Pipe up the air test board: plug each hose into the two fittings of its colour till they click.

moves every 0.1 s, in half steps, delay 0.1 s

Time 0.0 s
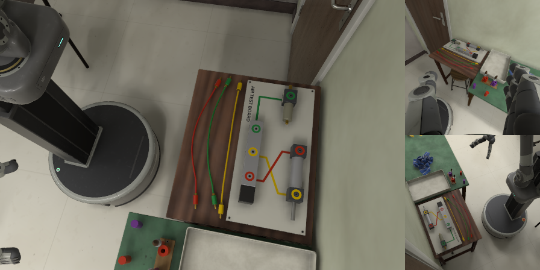C570 R398646267585549521527495404152t500408676i530590678m500590678r470590678e353550328

hold
Ri500503499r500503499
Ri500513494r500513494
Ri500520490r500520490
Ri500528483r500528483
Ri500521485r500521485
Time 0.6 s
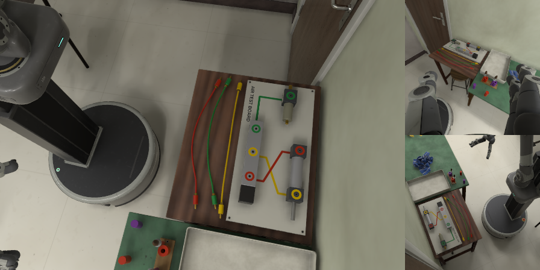C570 R398646267585549521527495404152t500408676i530606671m500590678r470606671e353550328

Ri500511491r500511491
Ri500505496r500505496
hold
Rt500501500i500507494m500499500r500507494
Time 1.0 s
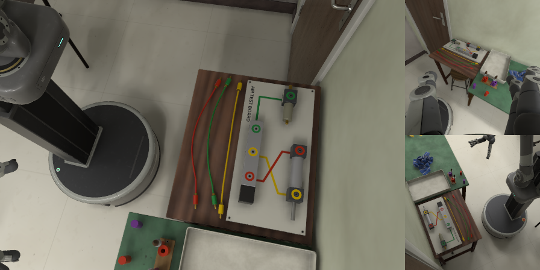C570 R398646267585549521527495404152t500407676i530619662m500590678r470619662e353550328

R510506503t500509500m500491500
R523514507499498503500t500512500m500488500
R537524511498492505500t500511499m500489499
R548530511498486507500t500509499m500490499
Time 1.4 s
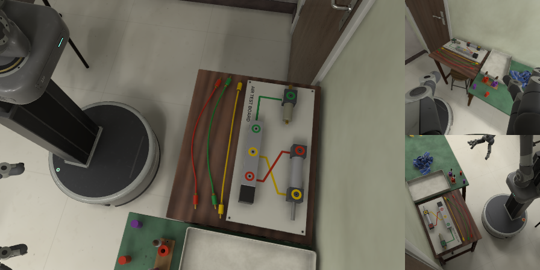C570 R402648268584550522528495404139t500417677i530624657m500580679r470624657e353550328

R560536514496482512500t500507500m500489500
R568542515493478517500t500507500m500488500
R574544519491474518500t500507500m500488500
R574544519491472516500t500507500m500488500
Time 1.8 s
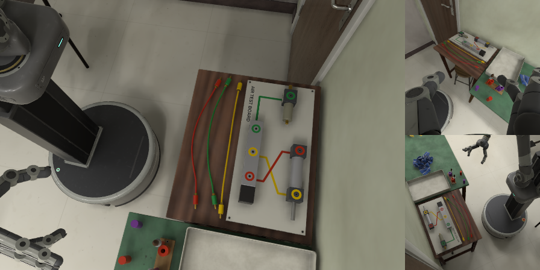C570 R415657271574558533543495410117t500426676i530625657m500566678r470625657e359552324

R573544517489474517500t500508500m500488500
R573546517489474517500t500508499m500488500
R575544521487472517500t500509500m500488498
R574544519486472515500t500509500m500488492
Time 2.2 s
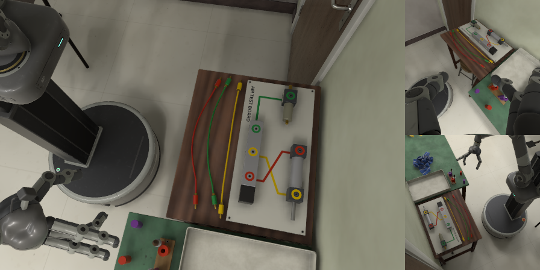C570 R431667275558569542562495422094t500434676i530625657m500551678r470625657e368555319

R574544519486474513500t500510500m500488487
R574544519486474513500t500510500m500488485
R575546521483472512500t500510500m500489490
R575546521482472510500t500510497m500490495
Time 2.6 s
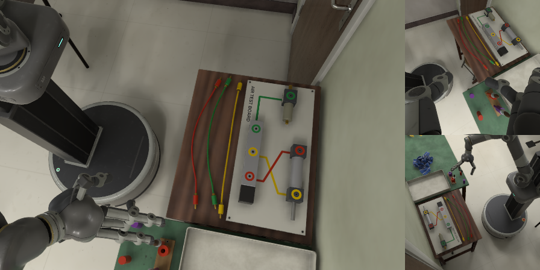C570 R447677280541579545578496437066t500445676i530625657m500534663r470625657e380559316

R575544521484474510500t500512490m500491498
R570544520484478508500t500512486
R563540519487484506500t500512485
R552532516491488503500t500510490
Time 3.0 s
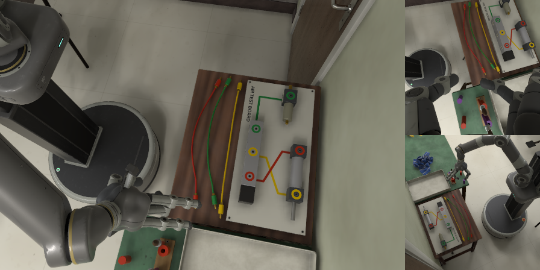C570 R463688284527587542589495454042t500460665i530625657m500525660r470625657e393565314

R535520509t500508495
Rt500506498
R500500500t500505500
Rt500504501
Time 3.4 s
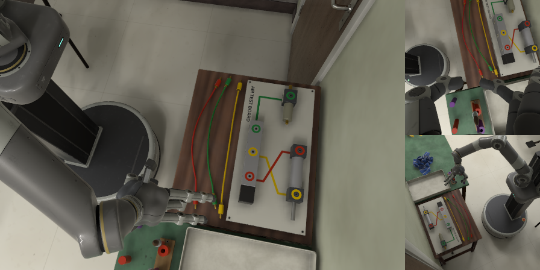C570 R469691286524588541590495458031t500470657i530625657m500524660r470625657e400569314

R500500500500500500500t500505500i500499501m500496499r500499501
R508508497498500501500t500501500i500499500m500498499r500499500
R520522495496498501500t500504498i500497503m500493497r500497503
R530534496490496501500t500500501i500502498m500502501r500502498
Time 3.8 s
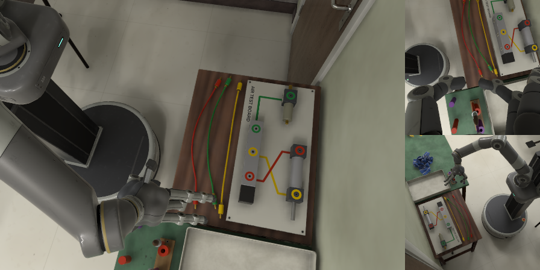C570 R470693285524588540590494458025t500474657i530622659m500522659r470622659e400569314

R532540495484494501500t500500501
R530542496475492502500t500499501i500503497r500503497
R528544495470490504500
R528544497467490503500
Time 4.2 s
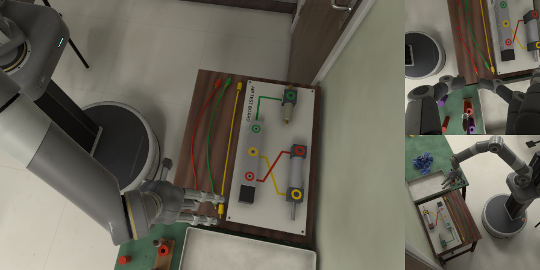C570 R477702284520594529593491464026t500474658i530625657m500524660r470625657e407573314

R528542497465490501500
R526542495465490501500
R527542497464490500500
R527546497466490499500
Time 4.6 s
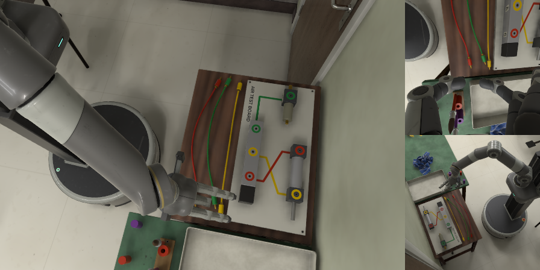C570 R483712282518598506595484474027t500474658i530625657m500524660r470625657e415574321

R526546495465492497500
R526546495465494497500
R528546497465492495500
R528544497467494496500
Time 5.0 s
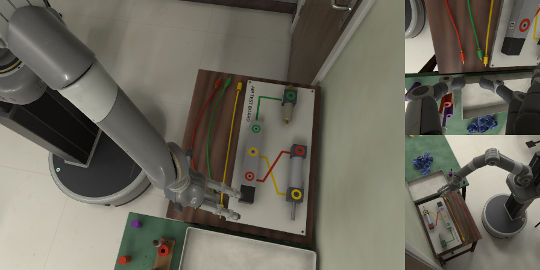C570 R489722281520597483596478485027t500474658i530625657m500524660r470625657e426577331

R528544495473496494500
R530538494480496496500
R529532492487498498500
R521520493
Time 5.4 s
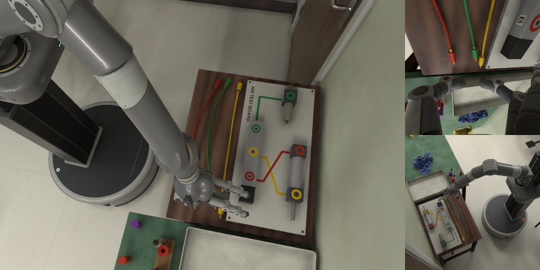C570 R496731280523592467596473493027t500474658i530625657m500524660r470625657e438586342

hold
R500500500
hold
R500500500t500502500m500499500
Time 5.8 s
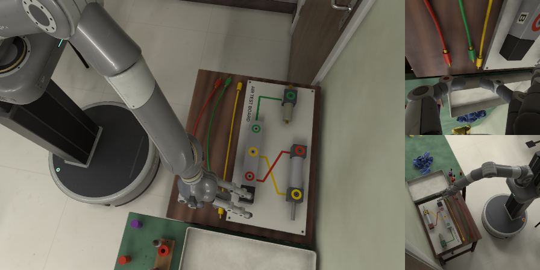C570 R498733279524591466596473493027t500474658i530625657m500524660r470625657e441590344

R509508497497502499500t500503499i500499501m500498499r500499501
R521518495497506497500t500505499i500495504m500494498r500495504
R533530493496508495500t500501499i500499501m500498499r500499501
R541538490497504492500t500503499i500496503m500496499r500496503
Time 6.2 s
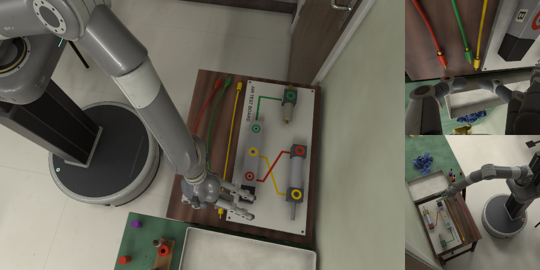C570 R501735278524590464595471491020t500477657i530622659m500521659r470622659e443593345

R537538492497500491500t500499500i500503498m500502501r500503498
R525534494499500490500t500498501
R516524503499500490500t500498501
R506512511499500490500
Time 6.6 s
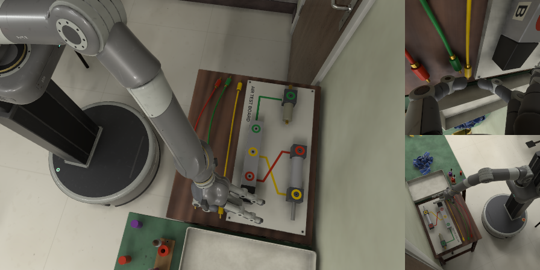C570 R508743276529588462593465490021t500476657i530625657m500521659r470625657e447602344

R499504517499498490500
R495500523499498490500
R496500525499500492500
R496500525
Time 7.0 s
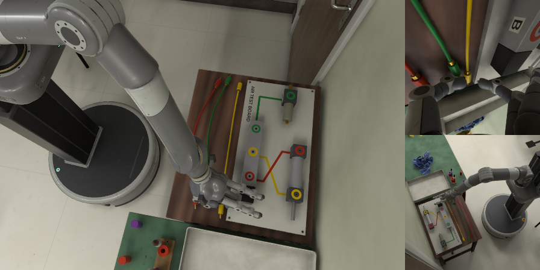C570 R508744281536585462590458491022t500476658i530625657m500522660r470625657e447602344

R498500520499500498500
R498500513
R497502499501500504500
R499502484501500508500
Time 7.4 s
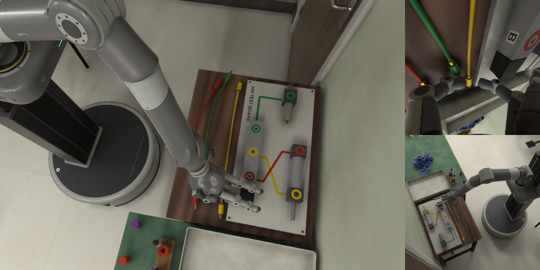C570 R508744284536585462590457491022t500476658i530625657m500522660r470625657e447600346

R497506473501500515500
R497508473502500518500
R500506481503502516500
R500504494
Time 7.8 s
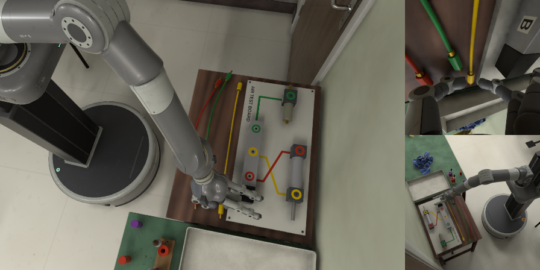C570 R507746279527589463594468490023t500476658i530625657m500522660r470625657e448603346

R499500498
hold
hold
R502504499501500504500
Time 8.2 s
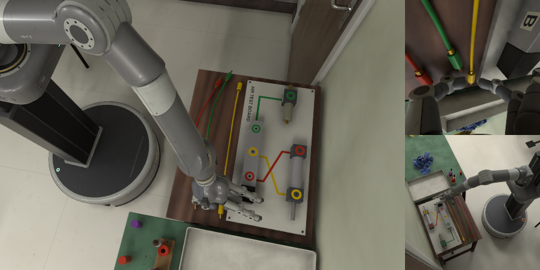C570 R507746279525589463595469490023t500476658i530625657m500522660r470625657e449605346

R502512499503500509500
R502512499503500508500
R501506502501500504500i500500499
Ri500499501
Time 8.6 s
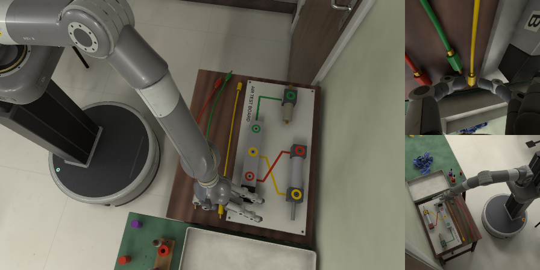C570 R507747278521591464596473489023t500476658i530627655m500522660r470625657e449607346

Ri500497502
Rt500501500i500497503
R500502500t500505500i500497503m500496500
R500504500
Rt500504500i500498502m500496500
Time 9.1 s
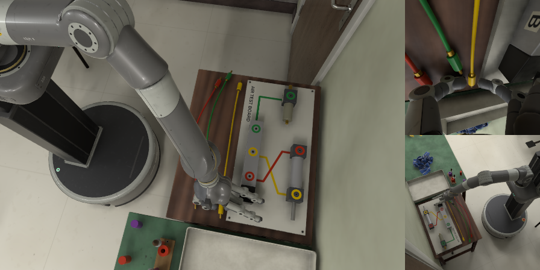C570 R507748279521591465596473489021t500477658i530627655m500521660r470625657e449607346

Rt500504500m500496500
Rm500496500
Rt500503500m500496500
Rt500504500m500496501
